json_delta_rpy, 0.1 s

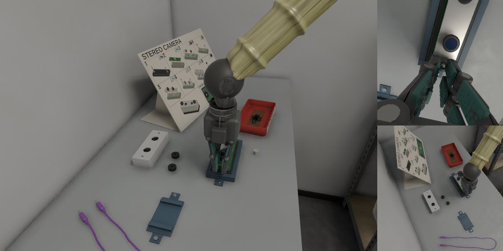R 776 -46 60, 0 0 -100, -99 -16 0, 11. Camera 609 433 498, 40 -74 -54, -89 -45 -5

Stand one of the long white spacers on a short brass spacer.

{"arm": {"grip": 0.24}}
